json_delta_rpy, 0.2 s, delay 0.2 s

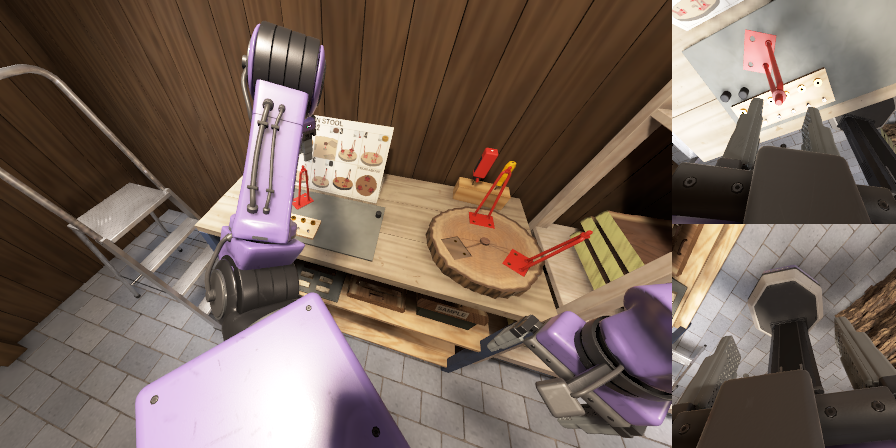R 356 -43 277, 0 0 -100, 0 -100 0, 94. L 350 682 262, -1 -1 -100, 10 -100 1, 40. Base. Head 58 49. Camera 91 68 665, 35 56 -75, 85 -53 0

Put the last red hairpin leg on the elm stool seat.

{"left": {"position": {"x": -0.4, "y": 0.0, "z": 0.0}, "rotation": {"roll": 0.1, "pitch": -0.2, "yaw": 0.1}}}
